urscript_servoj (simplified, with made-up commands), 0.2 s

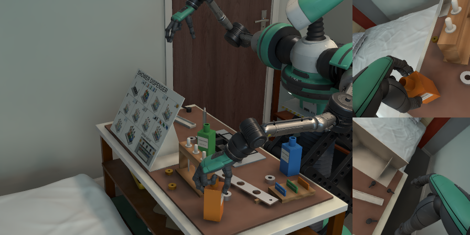R joints -20 82 72 111 90 -98 14, 385 -450 1179, 0 0 -100, 100 0 0, 96, tips 15 -12 123, 23 106 124, 6 106 125, -10 40 66, -21 39 60. L joints 85 38 -66 44 97 -67 -45, 684 310 932, -1 1 -100, -72 69 1, 44, tips 15 -16 124, 24 -76 125, 6 -76 125, -10 -40 64, -21 -39 58. Torso joints 238. Base. Camera 1270 1227 1627, -42 -82 -40, -89 46 -1
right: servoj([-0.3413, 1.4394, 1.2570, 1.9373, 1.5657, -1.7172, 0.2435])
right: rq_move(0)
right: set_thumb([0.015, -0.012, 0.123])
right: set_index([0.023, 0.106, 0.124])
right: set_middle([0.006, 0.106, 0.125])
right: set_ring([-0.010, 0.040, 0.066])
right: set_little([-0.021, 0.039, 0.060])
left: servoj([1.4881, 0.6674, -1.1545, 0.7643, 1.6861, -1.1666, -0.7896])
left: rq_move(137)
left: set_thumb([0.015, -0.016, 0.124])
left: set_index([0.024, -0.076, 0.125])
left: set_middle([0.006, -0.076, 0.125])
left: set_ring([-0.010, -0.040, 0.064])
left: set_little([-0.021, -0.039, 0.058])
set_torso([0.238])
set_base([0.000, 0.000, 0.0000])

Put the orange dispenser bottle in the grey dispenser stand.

right: servoj([-0.3392, 1.4379, 1.2596, 1.9388, 1.5664, -1.7205, 0.2437])
right: set_middle([0.005, 0.106, 0.125])
left: servoj([1.5055, 0.7957, -1.1880, 1.0251, 1.6588, -1.1485, -0.5738])
left: rq_move(179)
left: set_thumb([0.017, -0.038, 0.120])
left: set_index([0.023, -0.065, 0.123])
left: set_middle([0.006, -0.065, 0.122])
left: set_ring([-0.010, -0.040, 0.061])
left: set_little([-0.020, -0.040, 0.055])
set_base([0.000, 0.000, -0.0001])
